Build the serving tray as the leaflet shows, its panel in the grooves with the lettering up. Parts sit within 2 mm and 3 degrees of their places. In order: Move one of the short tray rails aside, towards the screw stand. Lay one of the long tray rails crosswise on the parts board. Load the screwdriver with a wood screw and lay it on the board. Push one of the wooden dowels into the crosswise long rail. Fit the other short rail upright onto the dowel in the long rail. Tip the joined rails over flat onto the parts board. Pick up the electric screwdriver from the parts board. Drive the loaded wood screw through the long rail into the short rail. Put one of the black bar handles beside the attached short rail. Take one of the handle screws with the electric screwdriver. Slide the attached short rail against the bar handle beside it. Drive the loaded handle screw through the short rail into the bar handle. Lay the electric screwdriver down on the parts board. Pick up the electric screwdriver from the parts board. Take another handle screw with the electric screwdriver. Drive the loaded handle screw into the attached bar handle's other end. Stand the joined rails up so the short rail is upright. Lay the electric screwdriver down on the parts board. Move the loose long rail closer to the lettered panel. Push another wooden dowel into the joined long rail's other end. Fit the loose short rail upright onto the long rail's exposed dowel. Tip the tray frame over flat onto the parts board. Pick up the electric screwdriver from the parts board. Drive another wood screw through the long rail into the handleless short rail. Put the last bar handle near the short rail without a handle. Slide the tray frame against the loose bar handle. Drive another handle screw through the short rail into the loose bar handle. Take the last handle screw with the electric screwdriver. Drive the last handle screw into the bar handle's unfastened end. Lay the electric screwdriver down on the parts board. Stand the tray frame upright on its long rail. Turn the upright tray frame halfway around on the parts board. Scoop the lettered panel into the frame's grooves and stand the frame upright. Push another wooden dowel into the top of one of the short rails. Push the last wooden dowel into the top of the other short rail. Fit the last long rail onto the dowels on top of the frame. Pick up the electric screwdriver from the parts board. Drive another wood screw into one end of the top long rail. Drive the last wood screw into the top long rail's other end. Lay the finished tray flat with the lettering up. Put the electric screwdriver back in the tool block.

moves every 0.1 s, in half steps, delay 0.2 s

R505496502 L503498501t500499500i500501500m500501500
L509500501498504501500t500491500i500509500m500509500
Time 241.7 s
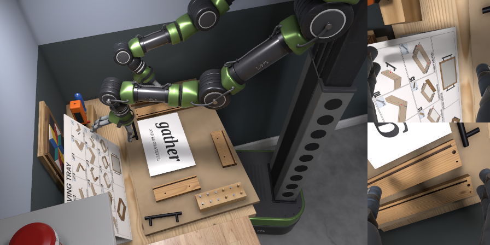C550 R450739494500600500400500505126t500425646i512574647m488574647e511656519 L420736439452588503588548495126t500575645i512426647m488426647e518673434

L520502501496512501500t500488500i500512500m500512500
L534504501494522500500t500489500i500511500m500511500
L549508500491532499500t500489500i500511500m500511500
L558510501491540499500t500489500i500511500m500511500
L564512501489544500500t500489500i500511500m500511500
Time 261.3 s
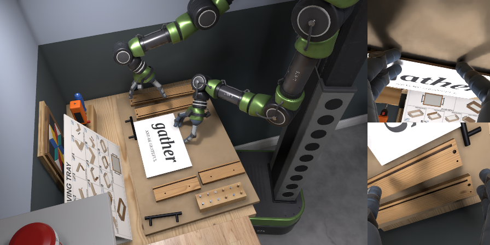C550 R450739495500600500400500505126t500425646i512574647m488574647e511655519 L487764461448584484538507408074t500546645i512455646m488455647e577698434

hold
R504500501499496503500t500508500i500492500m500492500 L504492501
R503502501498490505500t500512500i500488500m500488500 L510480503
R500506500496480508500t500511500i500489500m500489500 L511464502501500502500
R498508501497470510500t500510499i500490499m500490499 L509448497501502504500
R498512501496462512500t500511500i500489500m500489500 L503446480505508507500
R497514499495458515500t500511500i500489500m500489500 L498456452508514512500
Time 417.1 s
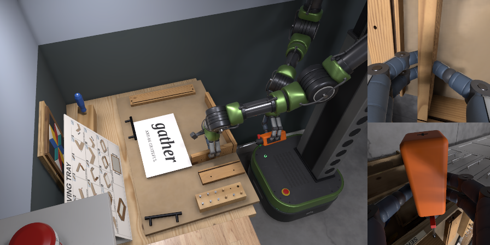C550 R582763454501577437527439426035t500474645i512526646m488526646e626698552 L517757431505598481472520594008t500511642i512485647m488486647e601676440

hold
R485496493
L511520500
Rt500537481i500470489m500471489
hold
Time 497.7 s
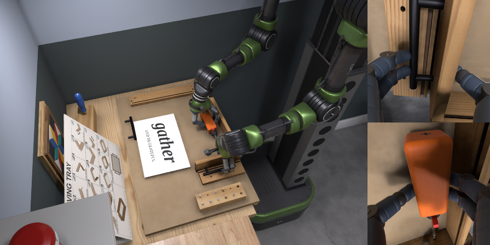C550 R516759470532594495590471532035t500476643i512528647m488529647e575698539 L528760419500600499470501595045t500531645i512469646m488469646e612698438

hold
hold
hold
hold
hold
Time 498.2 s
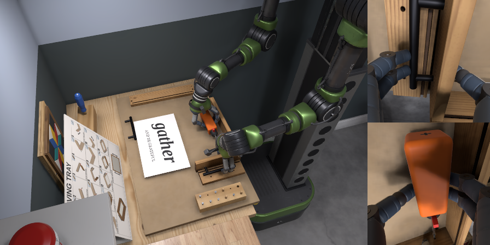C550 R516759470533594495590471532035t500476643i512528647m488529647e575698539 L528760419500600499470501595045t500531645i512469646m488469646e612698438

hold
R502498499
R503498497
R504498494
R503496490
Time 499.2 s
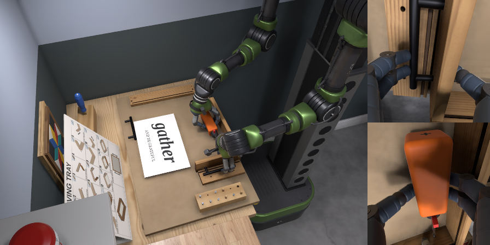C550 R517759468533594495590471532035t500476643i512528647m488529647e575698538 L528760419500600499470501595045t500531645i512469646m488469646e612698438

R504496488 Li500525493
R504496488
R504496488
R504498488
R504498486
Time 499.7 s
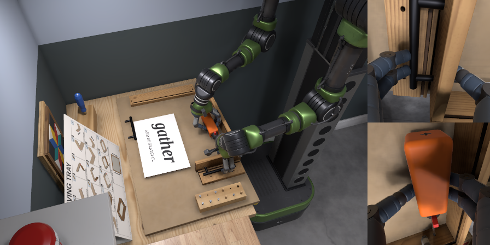C550 R518759465533594495590470532035t500476643i512528647m488529647e574698537 L528760419500600499470501595045t500531645i512469646m488469646e612698438

R500498500
hold
R501496502 Lt500472491m500525493
hold
hold
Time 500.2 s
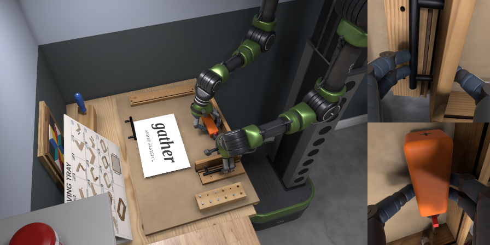C550 R518759465533594495590470532035t500476643i512528647m488529647e574698536 L528761419500600499470501595045t500531644i512469646m488469646e612698438

hold
hold
hold
Rt500534483i500468488
R501498497
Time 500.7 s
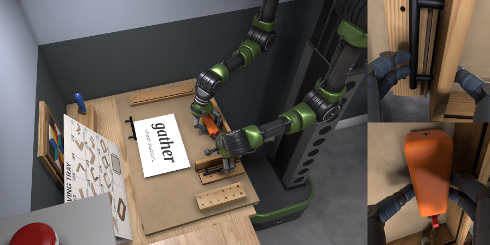C550 R518759465533594495590471532035t500476643i512528647m488529647e574698536 L528760419500600499470501595045t500531645i512469646m488469646e612698438

R503498497
R504498494
hold
R504498494
R504496494
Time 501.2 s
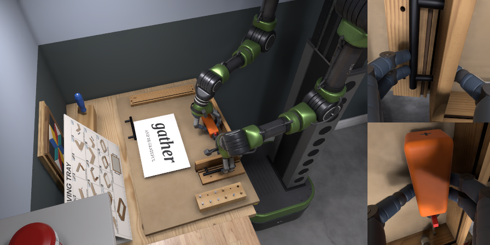C550 R518759465532594496590471532035t500476643i512528647m488529647e574698536 L528760419500600499470501595045t500531645i512469646m488469646e612698438

hold
R504496492
hold
R504498492
hold
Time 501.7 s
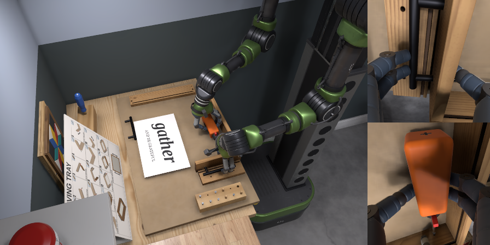C550 R518759465532595496590471532035t500476643i512528647m488529647e574698536 L528760419500600499470501595045t500531645i512469646m488469646e612698438

hold
hold
hold
R506496492
hold
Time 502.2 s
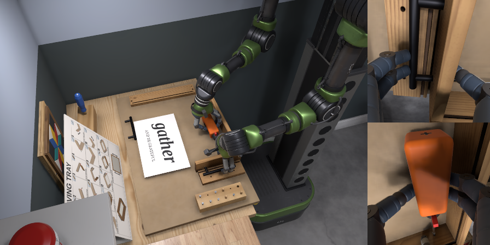C550 R518759465532595496590471532035t500476643i512528647m488529647e574698536 L528760419500600499470501595045t500530645i512469646m488469646e612698438

hold
hold
hold
hold
hold
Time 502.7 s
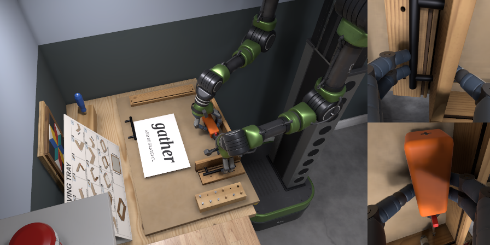C550 R518759465532595496590471532035t500476643i512528647m488529647e574698536 L528760419500600499470501595045t500530645i512469646m488469646e612698438

hold
hold
hold
R503498490
hold
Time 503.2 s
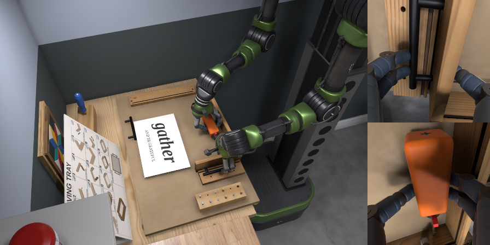C550 R518759465532595496590471532035t500476643i512528647m488529647e574698536 L528760419500600499470501595045t500530645i512469646m488469646e612698438

hold
R504496492
hold
hold
R504498492
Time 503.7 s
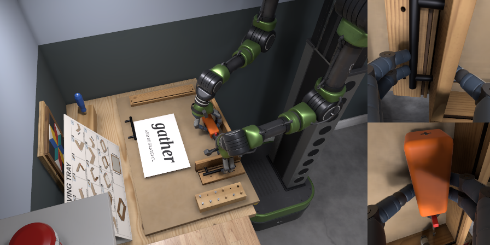C550 R518759465532595496590471532035t500476643i512528647m488529647e574698536 L528760419500600499470501595045t500530645i512469646m488469646e612698438

hold
hold
hold
hold
hold
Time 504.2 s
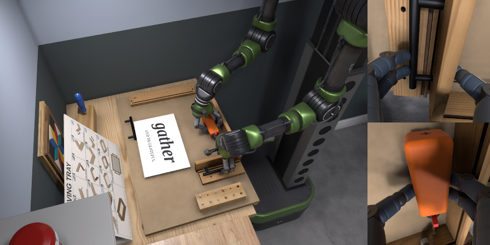C550 R518759465532595496590470532035t500476643i512528647m488529647e574698536 L528760419500600499470501595045t500530645i512469646m488469646e612698438

hold
hold
hold
hold
R503496490
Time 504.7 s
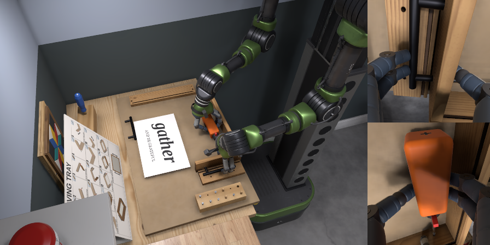C550 R518759465532595496590470532035t500476643i512528647m488529647e574698536 L528760419500600499470501595045t500530645i512469646m488469646e612698438

hold
R504496492
Lt500473491
R506498492
hold
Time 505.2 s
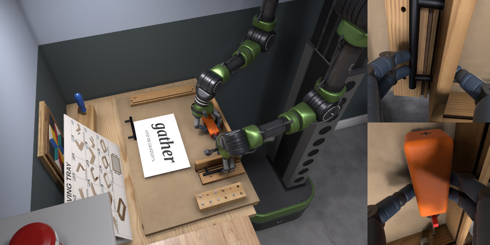C550 R518759465532595496590470532035t500476643i512528647m488529647e574698536 L528760419500600499470501595045t500530645i512469646m488468646e612698438

hold
R504496492
hold
hold
hold
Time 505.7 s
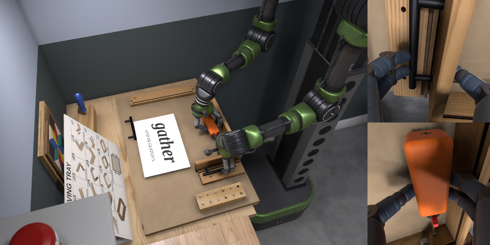C550 R518759465532595496590471532035t500476643i512528647m488529647e574698536 L528760419500600499470501595045t500530645i512469646m488468646e612698438

R504498492
hold
hold
hold
hold
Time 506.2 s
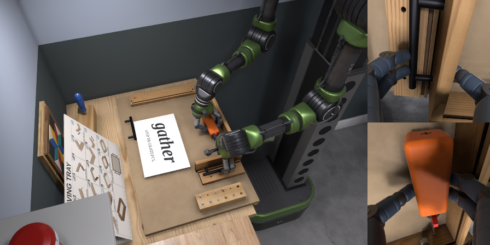C550 R518759465532595496590471532035t500476643i512528647m488529647e574698536 L528760419500600499470501595045t500530645i512469646m488468646e612698438

hold
hold
R503496490
hold
hold
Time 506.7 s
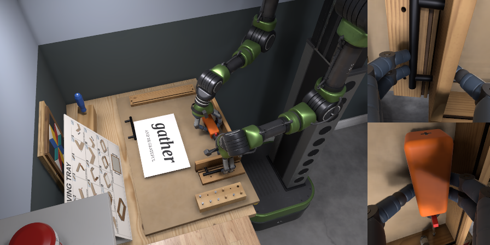C550 R518759464532595496590470532035t500476643i512528647m488529647e574698536 L528760419500600499470501595045t500530645i512469646m488468646e612698438

Li500526492
hold
hold
hold
hold
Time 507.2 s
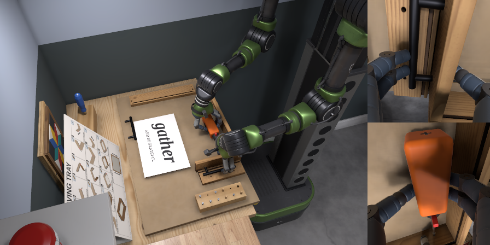C550 R518759464532595496590470532035t500476643i512528647m488529647e574697536 L528760419500600499470501595045t500530644i512469646m488468646e612698438

R503498497t500534482m500468488
R502498499
R503498501
R503498503
hold
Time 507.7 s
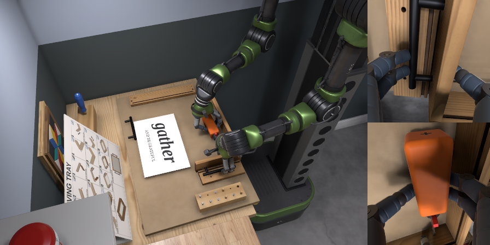C550 R518759465532594496590471532035t500476643i512528647m488529647e574698536 L528761419500600499470501595045t500530644i512469646m488468646e612698438

hold
hold
hold
R504498499
R503498497
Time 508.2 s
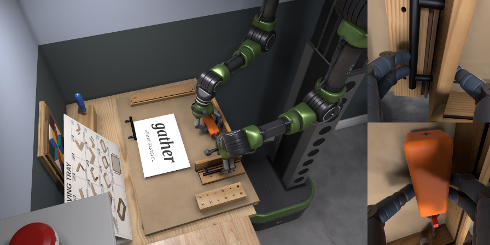C550 R518759465532594495590471532035t500476643i512528647m488529647e574698537 L528761419500600499470501595045t500530645i512469646m488468646e612698438

R504498494
hold
hold
hold
hold
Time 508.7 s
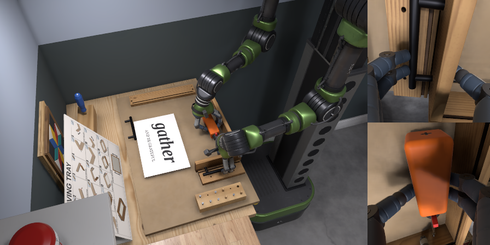C550 R519759465532594496590471532035t500476643i512528647m488529647e574698537 L528761419500600499470501595045t500530644i512469646m488468646e612698438

R504498492
hold
hold
hold
hold
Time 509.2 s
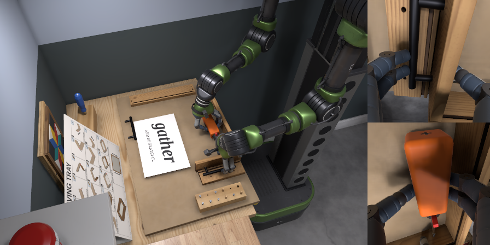C550 R519759465532595496590470532035t500476643i512528647m488529647e574698536 L528761419500600499470501595045t500530644i512469646m488468646e612698438

hold
hold
R504496492
hold
Lm500526492
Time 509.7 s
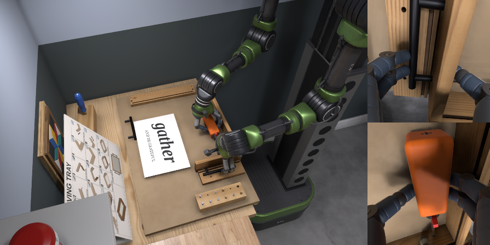C550 R519759464532595496590471531035t500476643i512528647m488529647e574698536 L528761419500600499470501595045t500530644i512469646m488468646e612698438

hold
hold
hold
R506498492
hold
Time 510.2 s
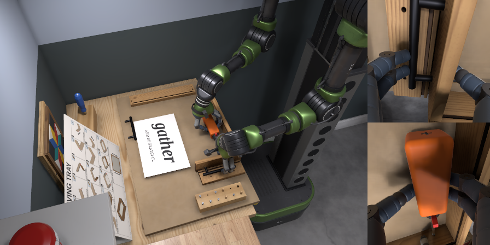C550 R519759464532595496590471531035t500476643i512528647m488529647e574698536 L528761419500600499470501595045t500530644i512469646m488468646e612698438

hold
R504496492
hold
hold
hold
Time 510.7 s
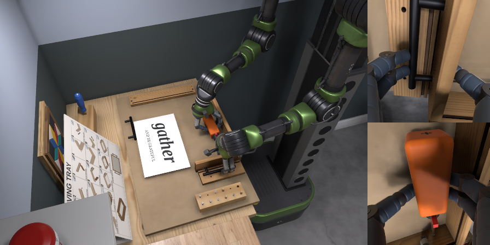C550 R519759464532595496590471531035t500476643i512528647m488529647e574698536 L528761419500600499470501595045t500530644i512469646m488468646e612698438

hold
hold
R506498492
hold
R504498492
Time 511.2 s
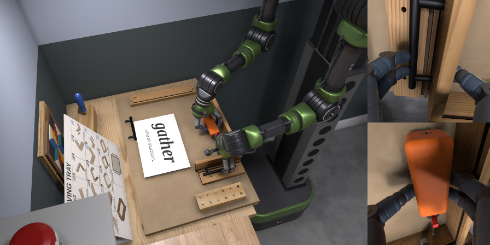C550 R519759464532595496590471531035t500476643i512528647m488529647e574698536 L528761419500600499470501595045t500530644i512469646m488468646e612698438

hold
hold
hold
hold
hold
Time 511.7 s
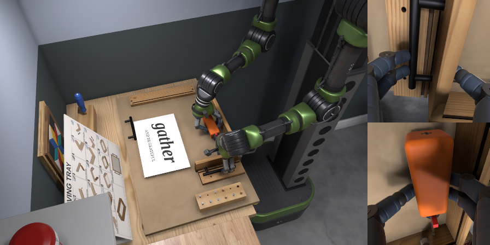C550 R519759464532595496590471531035t500476643i512528647m488529647e574698536 L528761419500600499470501595045t500530644i512469646m488468646e612698438

hold
R506496492
hold
hold
R504498492
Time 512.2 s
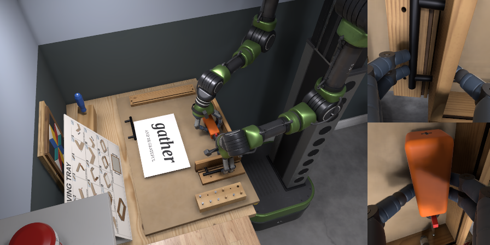C550 R519759464532595496590471531035t500476643i512528647m488529647e574698536 L528761419500600499470501595045t500530644i512469646m488468646e612698438

hold
hold
hold
hold
hold
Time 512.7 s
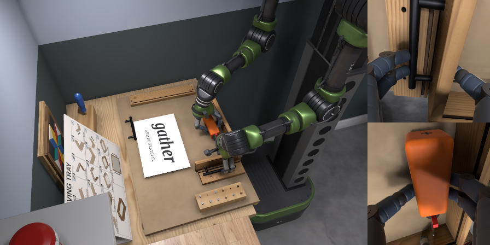C550 R519759464532595496590471531035t500476643i512528647m488529647e574698536 L528761419500600499470501595045t500530644i512469646m488468646e612698438

hold
hold
hold
hold
hold
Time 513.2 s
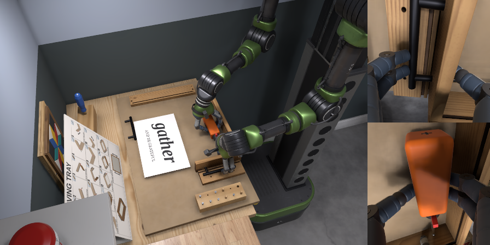C550 R519759464532595496590471531035t500476643i512528647m488529647e574698536 L528761419500600499470501595045t500530644i512469646m488468646e612698438

hold
R504496492
R506496492
hold
hold
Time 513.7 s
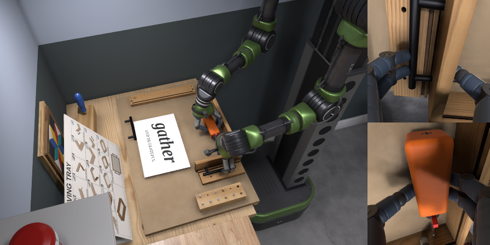C550 R519759464532595496590471531035t500476643i512528647m488529647e574698536 L528761419500600499470501595045t500530644i512469646m488468646e612698438

hold
R503498490
hold
hold
hold
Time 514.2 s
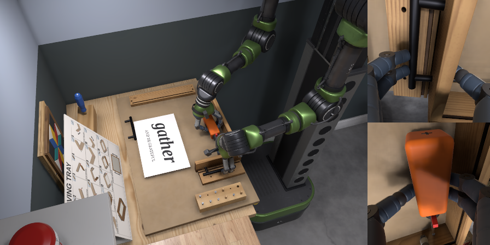C550 R519759464532595496590471531035t500476643i512528647m488529647e574697536 L528761419500600499470501595045t500530644i512468646m488468646e612698438

hold
R506498492
hold
hold
hold
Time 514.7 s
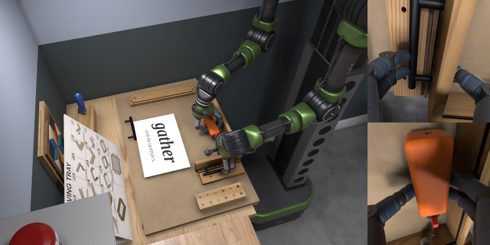C550 R519759463532595496590471531035t500476643i512528647m488529647e574697536 L528761419500600499470501595045t500530644i512468646m488468646e612698438

R505496490
hold
hold
hold
R504498492
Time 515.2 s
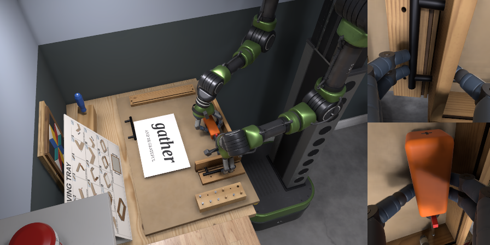C550 R519759463532595496590471531035t500476643i512529647m488529647e574697536 L528761419500600499470501595045t500530644i512468646m488468646e612698438

hold
R503498490
hold
Rt500535481i500469489
hold
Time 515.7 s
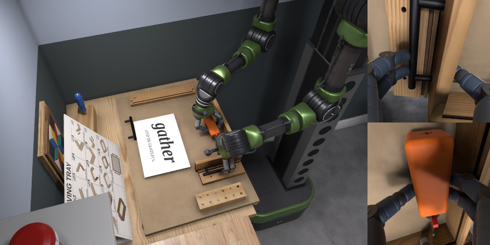C550 R519759463532595496590471531035t500476643i512529647m488529647e574697536 L528761419500600499470501595045t500530644i512468646m488468646e612698438

hold
R506496492
hold
hold
hold
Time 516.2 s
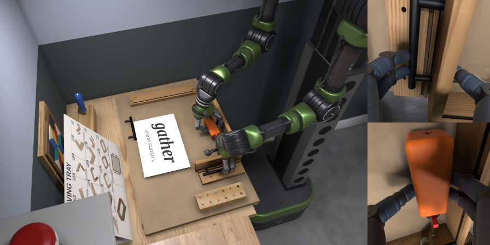C550 R519759463532595496590471531035t500477643i512529647m488529647e574697536 L528761419500600499470501595045t500530644i512468646m488468646e612698438

R503498490
hold
hold
hold
hold
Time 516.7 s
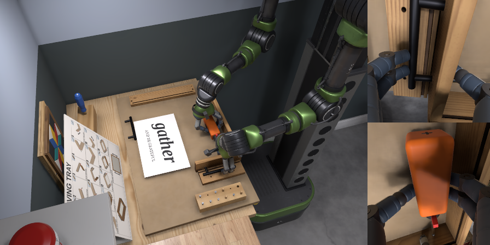C550 R519759463532595496590471531035t500477643i512529647m488529647e574697536 L528761419500600499470501595045t500530644i512468646m488468646e612698438

hold
R506496492
hold
Lt500474492
R503498490
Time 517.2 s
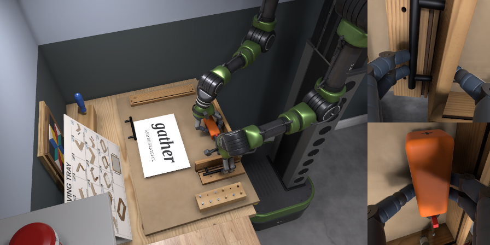C550 R519759463532595496590471531035t500477643i512529647m488529647e574697536 L528761419500600499470501595045t500530644i512468646m488468646e612698438

hold
hold
hold
R506498492497500499500
Ri500467488m500467487
